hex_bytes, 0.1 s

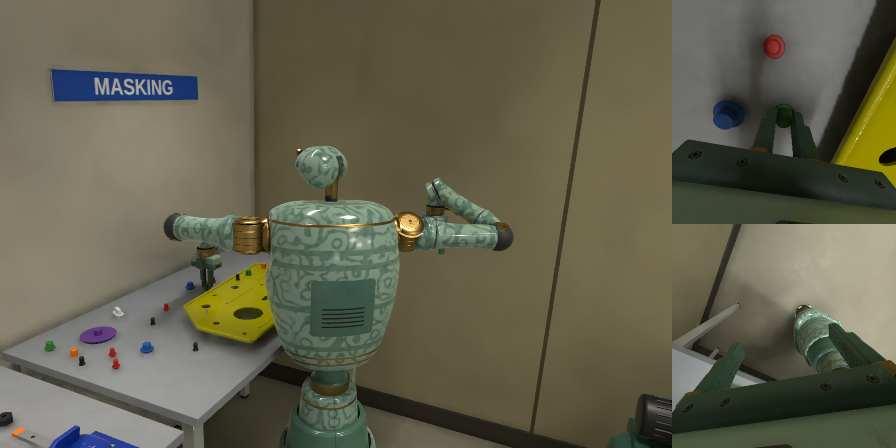R 374 553 1795, 1 100 -1, 37 -1 -93, 110. L -482 767 1887, 1 100 -1, 91 -1 -41, 20. Base. Camera 794, 1 26 97, 100 -3 0

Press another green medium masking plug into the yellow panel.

800800800800800800000800800800800800800FF9800800800
